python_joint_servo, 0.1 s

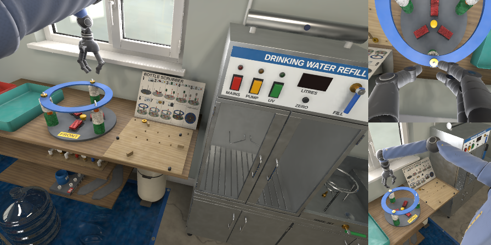R joints 100 10 -120 53 -73 25 53, 1005 -116 283, 0 -1 -100, 16 99 -1, 36, tips 0 -30 177, 15 28 178, -15 28 178. Torso joints 844. Base. Camera -154 -596 760, 82 -8 -57, -1 -99 11
arm.servo_j([1.751, 0.181, -2.099, 0.927, -1.278, 0.429, 0.926])
arm.gripper.move(0.036)
arm.move_thumb(0.000, -0.030, 0.177)
arm.move_index(0.015, 0.028, 0.178)
arm.move_middle(-0.015, 0.028, 0.178)
torso.move(0.844)
base.move(0.000, 0.000, 0.000)

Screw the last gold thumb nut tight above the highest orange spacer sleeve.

arm.servo_j([1.771, 0.266, -2.117, 1.028, -1.245, 0.419, 0.798])
arm.move_middle(-0.015, 0.029, 0.178)
